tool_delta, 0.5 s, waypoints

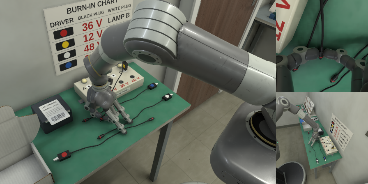R -88 750 646, 4 100 -2, 93 -5 -37, 7, tips 0 -18 158, 30 113 166, 0 13 160, -30 113 167. Base. Camera 754, 6 67 74, 100 -8 0

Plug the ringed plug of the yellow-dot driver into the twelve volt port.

R500501480502500500493t500502499i500501500m500495498r500496503 B501500500
